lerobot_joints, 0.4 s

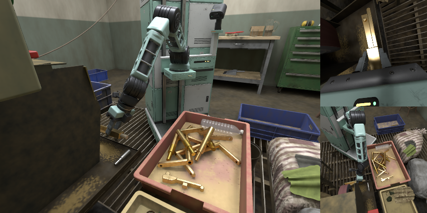R joints 32 55 -12 89 139 -26 136, 628 -601 158, -9 -51 -86, -67 67 -33, 32. Torso joints 353. Camera 1242 -556 538, -87 25 -42, 28 96 -1
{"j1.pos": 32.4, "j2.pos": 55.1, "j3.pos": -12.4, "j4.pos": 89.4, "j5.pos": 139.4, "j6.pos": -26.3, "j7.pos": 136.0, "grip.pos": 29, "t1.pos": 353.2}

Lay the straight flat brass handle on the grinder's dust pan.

{"j1.pos": 35.4, "j2.pos": 61.4, "j3.pos": -11.5, "j4.pos": 82.2, "j5.pos": 139.4, "j6.pos": -26.3, "j7.pos": 134.6, "grip.pos": 0, "t1.pos": 353.5}
